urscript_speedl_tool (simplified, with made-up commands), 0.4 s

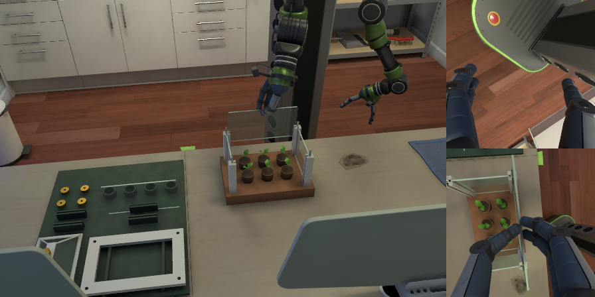R 101 666 1002, -35 93 9, -8 -12 99, 0, tips 0 -7 145, 12 7 146, -12 7 147. L 591 1078 1573, -31 94 14, -86 -34 38, 126, tips 0 75 145, 12 -74 147, -12 -74 147. Base. Camera 1640, -2 63 78, 100 3 0

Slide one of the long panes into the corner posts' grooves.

right: speedl(in_tool([-0.037, -0.013, 0.102, 0.00, 0.02, -0.02]), a=5)
right: rq_move(255)
right: set_thumb([0.000, 0.000, 0.000])
right: set_index([0.000, 0.000, 0.000])
right: set_middle([0.000, 0.000, 0.000])
left: speedl(in_tool([0.000, 0.000, 0.000, 0.00, 0.00, 0.00]), a=5)
left: rq_move(0)
left: set_thumb([0.000, 0.000, 0.000])
left: set_index([0.000, 0.000, 0.000])
left: set_middle([0.000, 0.000, 0.000])
set_base([0.000, 0.000, 0.000])
